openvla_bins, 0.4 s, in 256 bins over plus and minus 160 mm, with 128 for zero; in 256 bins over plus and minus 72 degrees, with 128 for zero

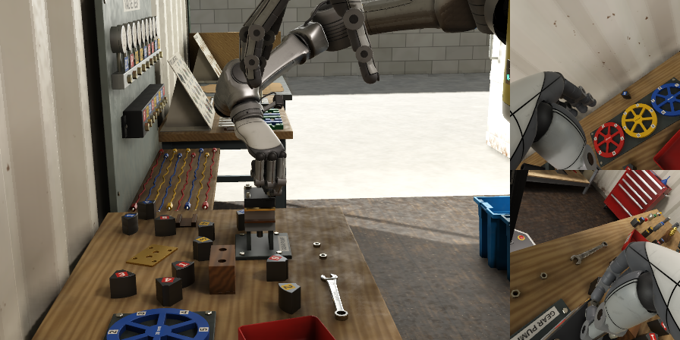R 28 47 1319, 2 97 25, 40 22 -89, 0, tips 18 39 122, 19 63 124, 7 47 74, -11 44 66. L 61 -105 728, 2 97 25, 100 -2 1, 104, tips 9 10 133, 25 -112 135, 6 -113 135, -11 -113 131. Base. Camera 1349, -2 -97 -25

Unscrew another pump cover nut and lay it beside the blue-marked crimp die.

129 128 127 126 44 106 0 128 128 128 128 128 128 128 128 125 128 129 125 128 128 128 128 128 128 255 128 128 128 128 128 128 128 128 128 128 128 128 128 128 128
